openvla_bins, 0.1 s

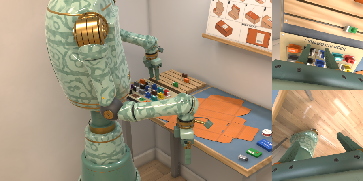R 194 239 1492, 7 90 43, -2 43 -90, 110. L 105 -77 2182, 14 87 47, 59 31 -75, 41. Base. Camera 927, -7 -90 -43

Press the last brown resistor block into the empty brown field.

128 128 128 128 128 128 255 144 123 136 128 128 128 95 128 128 128
